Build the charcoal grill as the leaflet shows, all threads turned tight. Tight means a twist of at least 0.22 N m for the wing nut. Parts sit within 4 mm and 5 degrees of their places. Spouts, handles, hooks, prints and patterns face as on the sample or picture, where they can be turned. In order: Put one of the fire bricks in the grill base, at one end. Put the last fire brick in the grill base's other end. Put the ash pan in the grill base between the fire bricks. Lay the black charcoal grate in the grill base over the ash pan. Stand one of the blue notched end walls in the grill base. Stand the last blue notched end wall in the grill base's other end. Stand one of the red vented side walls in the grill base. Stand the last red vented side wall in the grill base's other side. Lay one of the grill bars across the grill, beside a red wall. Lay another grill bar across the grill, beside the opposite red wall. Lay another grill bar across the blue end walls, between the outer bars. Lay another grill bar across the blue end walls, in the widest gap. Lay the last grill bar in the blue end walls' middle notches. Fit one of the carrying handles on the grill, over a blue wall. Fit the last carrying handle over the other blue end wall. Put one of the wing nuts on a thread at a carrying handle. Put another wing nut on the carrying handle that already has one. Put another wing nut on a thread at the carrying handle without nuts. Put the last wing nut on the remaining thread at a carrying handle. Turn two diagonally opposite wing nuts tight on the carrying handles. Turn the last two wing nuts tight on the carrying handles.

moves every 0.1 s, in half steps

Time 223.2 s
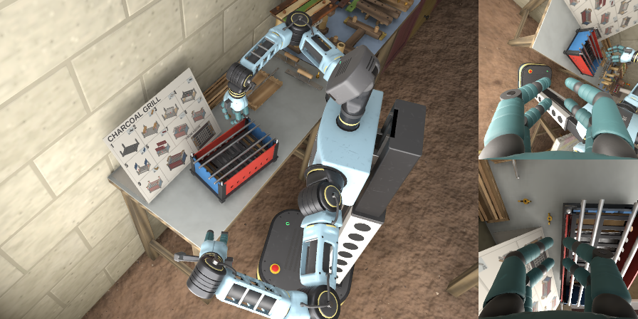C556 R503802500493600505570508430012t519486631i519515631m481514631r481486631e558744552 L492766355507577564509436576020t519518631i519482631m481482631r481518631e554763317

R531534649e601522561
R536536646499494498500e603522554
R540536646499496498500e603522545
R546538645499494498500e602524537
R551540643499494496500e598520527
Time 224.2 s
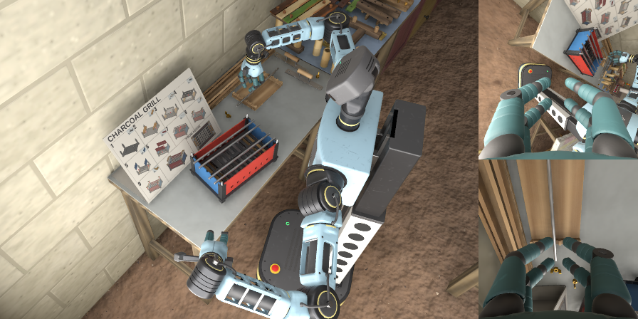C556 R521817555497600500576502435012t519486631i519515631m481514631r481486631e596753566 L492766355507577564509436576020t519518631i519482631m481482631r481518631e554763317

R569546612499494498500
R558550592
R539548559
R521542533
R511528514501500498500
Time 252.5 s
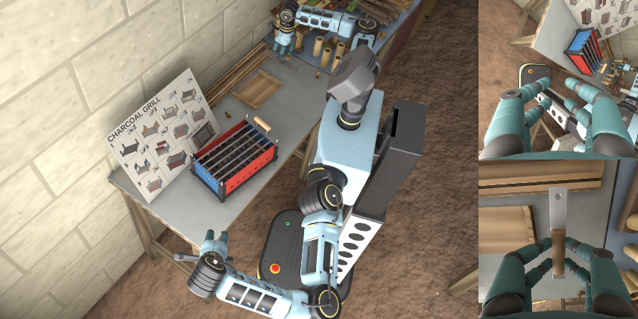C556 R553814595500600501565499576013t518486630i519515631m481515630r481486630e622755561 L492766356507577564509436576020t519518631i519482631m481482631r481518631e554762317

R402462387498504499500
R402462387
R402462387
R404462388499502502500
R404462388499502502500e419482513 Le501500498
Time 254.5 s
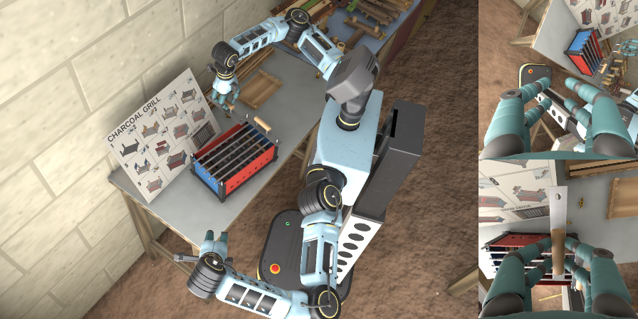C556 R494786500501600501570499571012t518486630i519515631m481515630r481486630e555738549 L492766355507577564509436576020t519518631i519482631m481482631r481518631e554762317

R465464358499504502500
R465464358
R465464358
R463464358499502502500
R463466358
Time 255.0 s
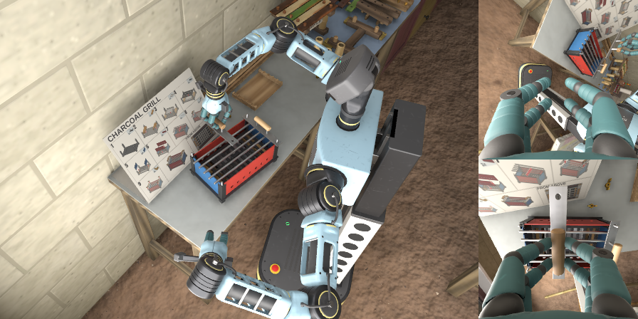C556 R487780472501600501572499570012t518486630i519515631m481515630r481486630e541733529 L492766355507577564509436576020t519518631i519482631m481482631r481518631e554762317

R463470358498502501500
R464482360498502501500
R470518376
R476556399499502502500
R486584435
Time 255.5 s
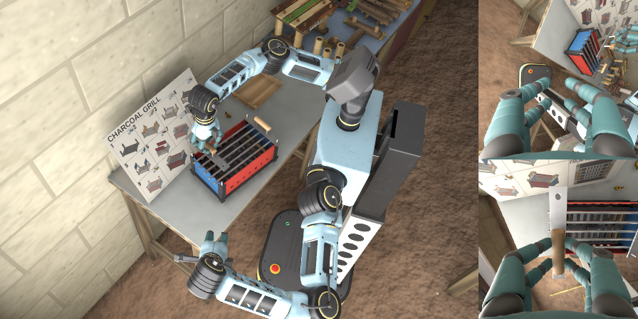C556 R481782447501600501573498569012t518486630i519515631m481515630r481486630e533733504 L492766355507577564509436576020t519518631i519482631m481482631r481518631e554762317

R491592466t500526486i500459469
R497580489
R501558498
R503534503
hold
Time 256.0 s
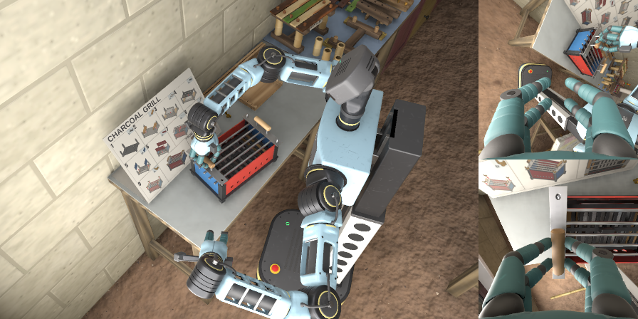C556 R480795444500600501573499569012t518486630i519514631m481515630r481486630e531740501 L492766355507577564509436576020t519518631i519482631m481482631r481518631e554762317

hold
hold
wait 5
R505498504
hold
hold
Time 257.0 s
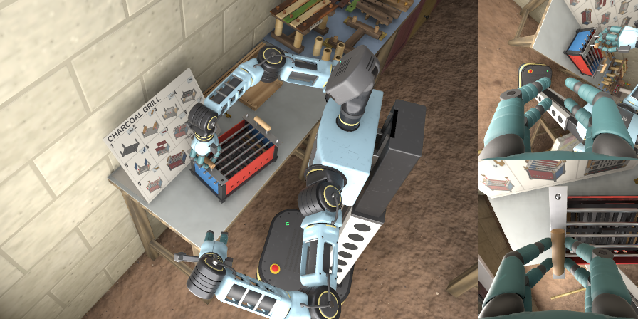C556 R480795445500600501573499569012t518486630i519514631m481515630r481486630e531740502 L492766355507577564509436576020t519518631i519482631m481482631r481518631e554762317

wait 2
R503502503499502502500
R505510506499502504500
R505516506
R503522505499500504500
R503522503
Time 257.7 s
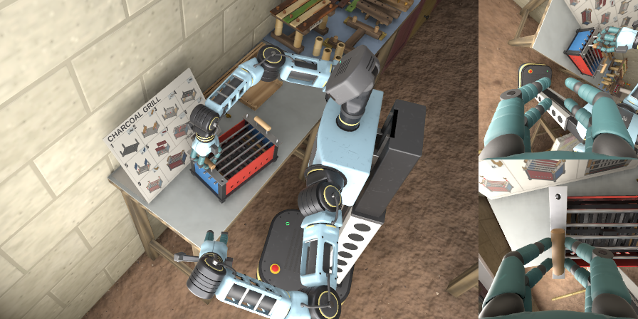C556 R480797445499600500573501568012t518486630i519514631m481515630r481486630e531741504 L492766355507577564509436576020t519518631i519482631m481482631r481518631e554762317

R502524501
R504522501
R504518501
hold
hold
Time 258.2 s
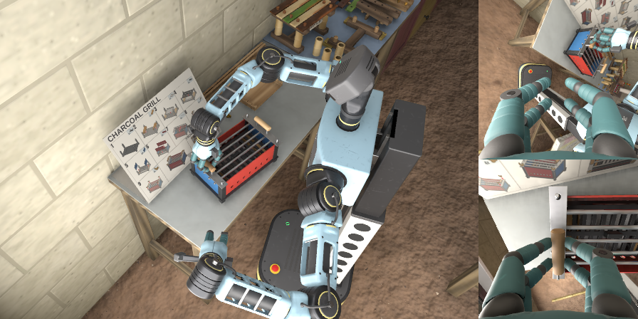C556 R480802445498600500573501568012t518486630i519514631m481515630r481486630e530743504 L492766355507577564509436576020t519518631i519482631m481482631r481518631e554762317

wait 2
R502500501t500520490i500467478m500468481r500532480
Rt500507497i500487495m500488495r500512495
Rt500499500i500501500m500501500r500499500
Rt500497500i500503500m500503500r500497500
Rt500496500i500505500m500505500r500496500
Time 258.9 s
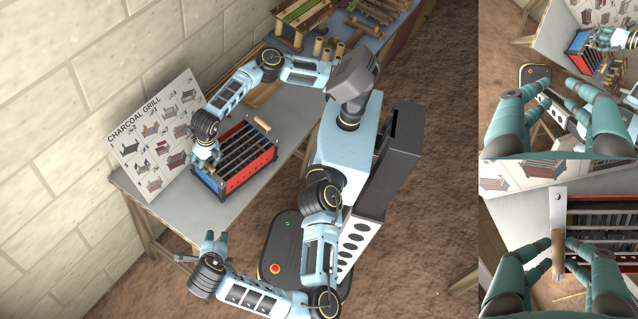C556 R480802445498600500573501568019t518482630i519517631m481518630r481482631e530743504 L492766355507577564509436576020t519518631i519482631m481482631r481518631e554762317

hold
Ri500504500r500497500
Rt500498501i500503500m500502500r500497500
R504496501t500498501m500502500
R503486503t500498501i500502500m500502501r500498501
R503472503t500504501i500495500m500497501r500504501
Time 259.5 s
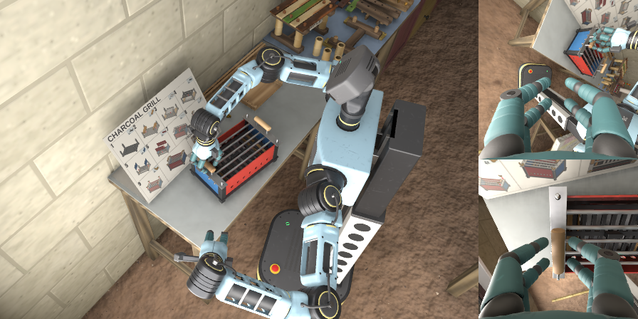C556 R480801445498600500573501568028t518478631i519522631m481522631r481478631e530743504 L492766355507577564509436576020t519518631i519482631m481482631r481518631e554762317

R504446507i500495500
R506424514t500505500i500495500m500495500r500505500
R512424543t500502500
R520442575t500507498i500491497m500490497r500510497
R526480604t500502500i500497500m500497500r500503500
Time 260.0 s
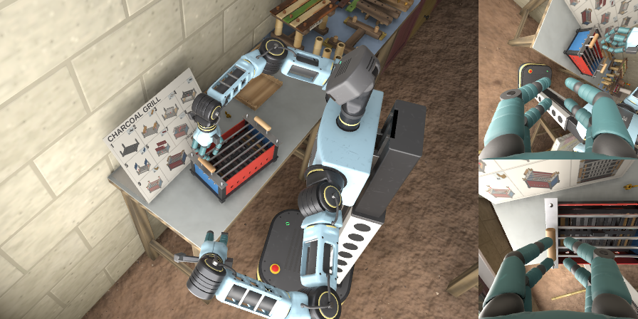C556 R481790452498600500573502568011t518486631i519514630m481514630r481487630e532737509 L492766355507577564509436576020t519518631i519482631m481482631r481518631e554762317

R528516623t500506498i500492497m500492497r500509497
R530540632t500498501i500502501m500502501r500498501e536510609
R531554634i500502501m500502501
R533556633501498498500t500497501
R533558633
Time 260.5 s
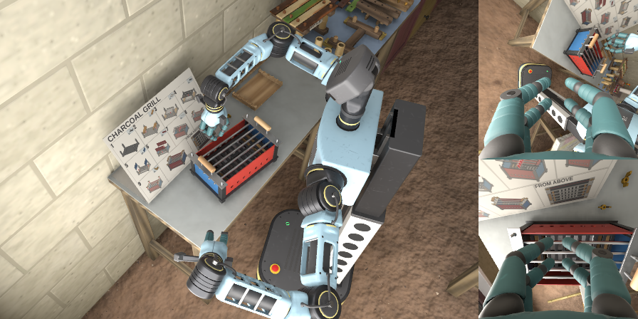C556 R486797477498600500573502568012t518485631i519514631m481514631r481486631e540739530 L492766355507577564509436576020t519518631i519482631m481482631r481518631e554762317

R533558635501498496500
R533558635
R533558635
R533558635
R533558635
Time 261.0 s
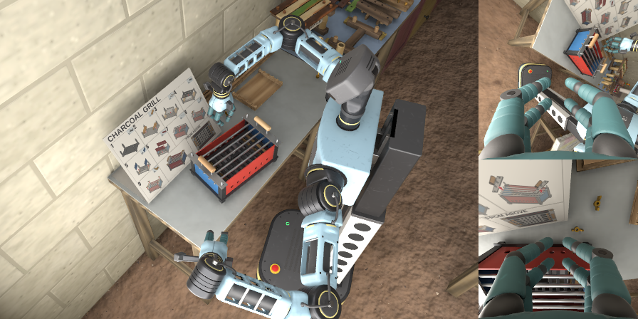C556 R491809502499600500572501569013t518485631i519514631m481514631r481486631e552745547 L492766355507577564509436576020t519518631i519482631m481482631r481518631e555762317

R532558632
R532562632
R529566626501498498500e558520538
R527572606e546520528
R520572579e528520517
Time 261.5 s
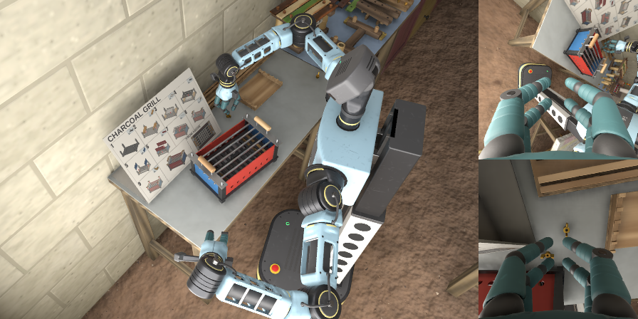C556 R496821526500600500572500569013t518485631i519514631m481514631r481486631e564750557 L492766355507577564509436576020t519518631i519482631m481482631r481518631e554763317

R513562548e512520508
R507548525e505520504
hold
R503514503
hold
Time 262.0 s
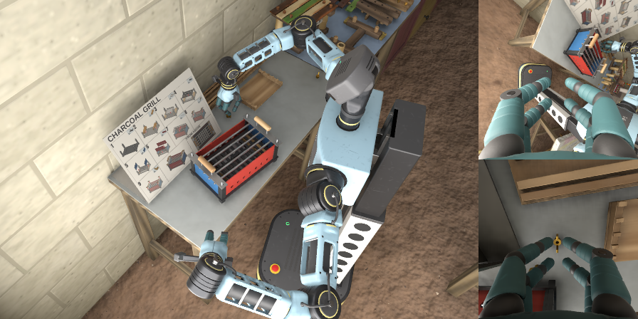C556 R497829530500600500572500570013t518485631i519514631m481514631r481486631e566753558 L492766355507577564509436576020t519518631i519482631m481482631r481518631e554763317

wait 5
R500500500
hold
hold
hold
hold
R502506501
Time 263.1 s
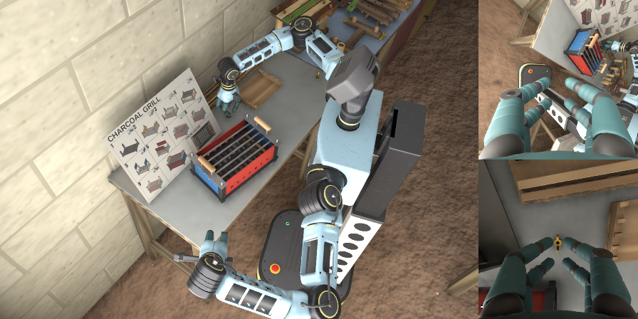C556 R497829530500600500572500570013t518485631i519514631m481514631r481486631e566753558 L492766355507577564509436576020t519518631i519482631m481482631r481518631e554763317

R501516498500502500500
R501528498
R500534500
R502534501
R502528501
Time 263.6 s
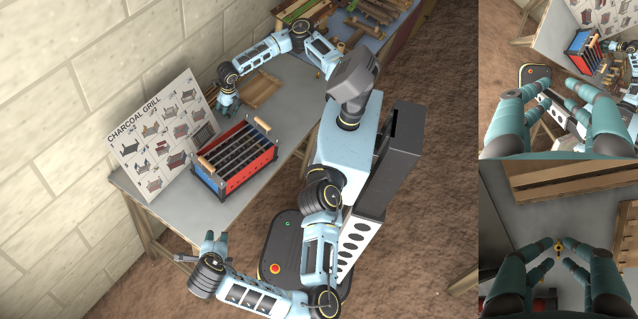C556 R497835530501600500573500569013t518485631i519514631m481514631r481486631e564755557 L492766355507577564509436576020t519518631i519482631m481482631r481518631e554763317

hold
R502508501
hold
hold
hold
Rt500505500i500496500m500495500r500505500
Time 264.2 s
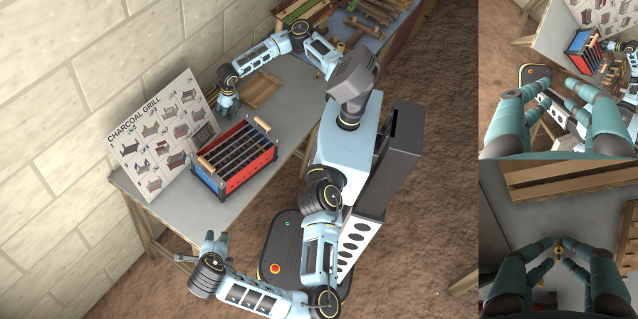C556 R497836530500600500572500569012t518485631i519514631m481514631r481486631e564756557 L492766355507577564509436576020t519518631i519482631m481482631r481518631e554763317

hold
Rt500505500i500496500m500495500r500505500
Rt500505500i500496500m500495500r500505500
Rt500505500i500496500m500495500r500505500
Rt500505500i500495500m500498500r500503500
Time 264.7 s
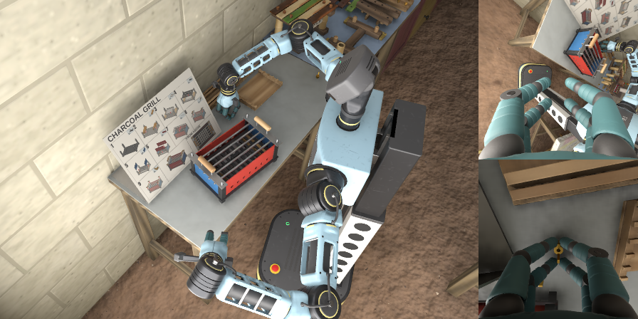C556 R497836530500600500572500569001t518492632i519510631m481508632r481492632e564756557 L492766355507577564509436576020t519518631i519482631m481482631r481518631e554763317

Rt500503498i500494497m500495497r500506497
Rt500507496i500488494m500488494r500512494
R502498501t500510494i500483491m500483491r500516491
R502486501i500485492m500484492r500515492
R502468501
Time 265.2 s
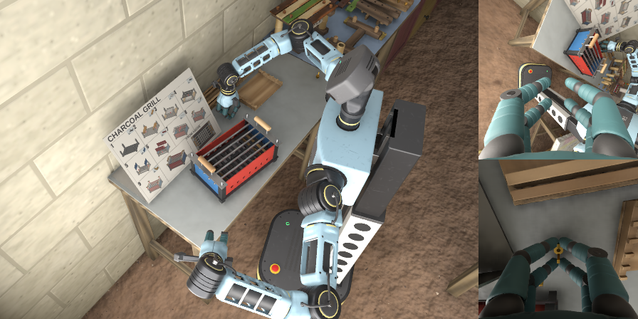C556 R497835530500600500572500569000t518493631i519508631m481507630r481494630e564756557 L492766355507577564509436576020t519518631i519482631m481482631r481518631e554763317

R502436499m500486493r500514493
R500406494t500506497i500490495m500490495r500509495
R490382476
R480376454t500507497i500488495m500489495r500511495
R467394421t500508496i500486494m500487494r500513494e455458470
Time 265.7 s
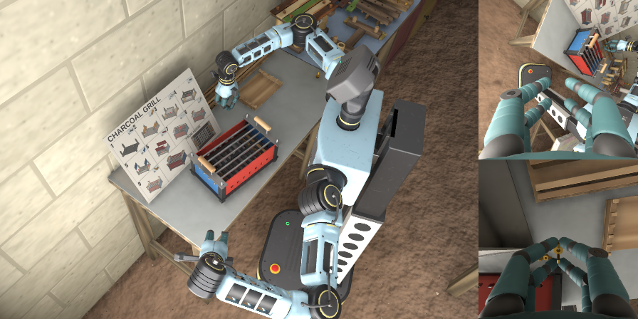C556 R495817526500600500573500569000t519493630i519508630m481507630r481493630e565750557 L492766355507577564509436576020t519518631i519482631m481482631r481518631e554763317

R454418395500498500500t500509496i500485493m500486493r500515493e427460449
R446440373
R442452364500496500500r500514493
R441458361t500506497i500490495m500491496r500509496
R441460361
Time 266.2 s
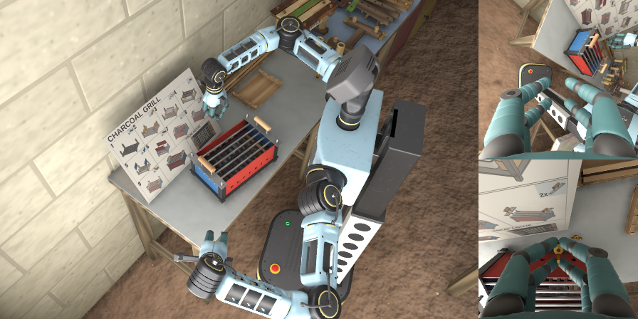C556 R484806502500600501571499570000t519493630i519508630m481507630r481493630e550744545 L492766355507577564509436576020t519518631i519482631m481482631r481518631e554762317

R442462360498498501500t500507497i500488494m500489495r500511495
R442462360498498501500t500509497i500487494m500487494r500512494
R442462360t500510496i500485493m500486493r500514493
R443462362499496502500
R444468366
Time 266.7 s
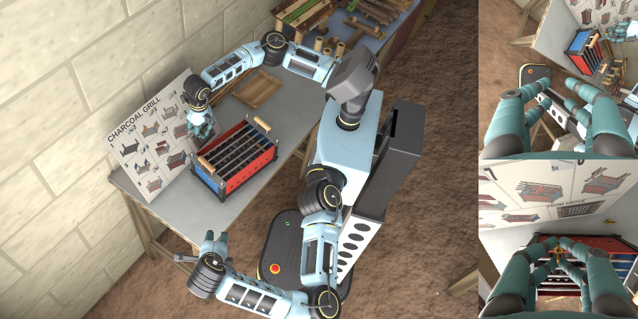C556 R472798475501600500570499571000t519493631i519508630m481506630r481494630e535742523 L492766355507577564509436576020t519518631i519482631m481482631r481518631e555762317

R451478379
R463496408499498502500
R478512441
R490518472
R497518491t499508497i500487494m500489495r500511495
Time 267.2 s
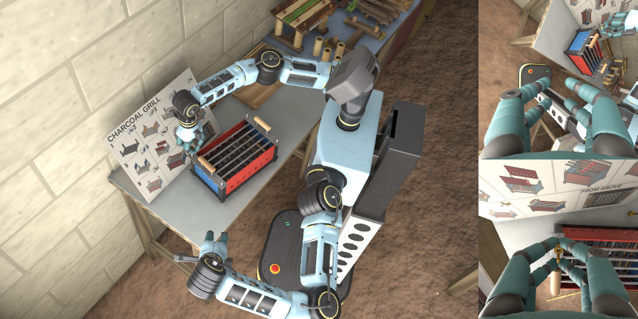C556 R466799460501600500569499572000t519493631i519508630m481506630r481494630e530744503 L492766355507577564509436576020t519518631i519482631m481482631r481518631e555762317

R501514498t499506497i500489495m500491496r500509496
R502510501
R502508501
hold
hold
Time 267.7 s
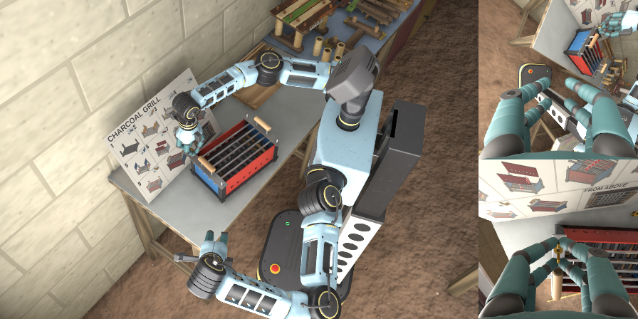C556 R466801459500600500569500572000t518493631i519508630m481507630r481493631e530745502 L492766355507577564509436576020t519518631i519482631m481482631r481518631e555762317

R503502503
hold
hold
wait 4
R506498502
hold
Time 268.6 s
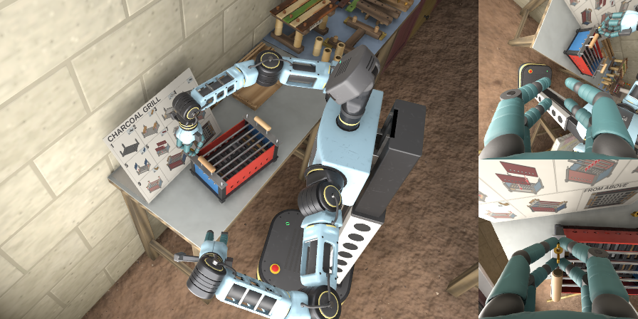C556 R466801460500600500569500572000t518493631i519508630m481507630r481493631e530745502 L492766355507577564509436576020t519518631i519482631m481482631r481518631e555762317

hold
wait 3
R504500501498502501500
R504502501
R504506501497502503500
R503508503
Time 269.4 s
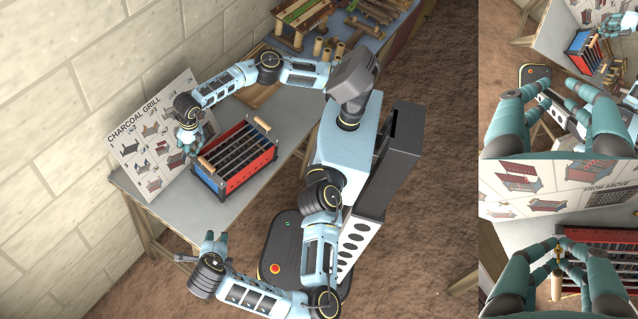C556 R466801459499600499570501572000t518493631i519508630m481507630r481493631e530745504 L492766355507577564509436576020t519518631i519482631m481482631r481518631e555762317

R503510503
R504512501499502502500
R504512501
R504512501
R504512501
